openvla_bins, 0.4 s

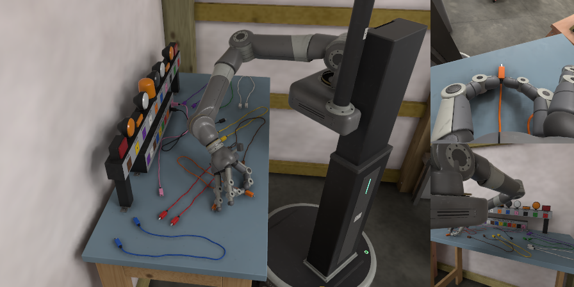R 105 167 1306, 56 83 -5, -57 35 -74, 6, tips 0 -17 158, 30 120 161, 0 12 160, -30 123 159. Base. Camera 1778, 0 -80 -60

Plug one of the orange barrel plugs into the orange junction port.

127 114 117 128 138 136 0 128 129 128 128 121 133 128 128 129 128 122 132 128 128 128
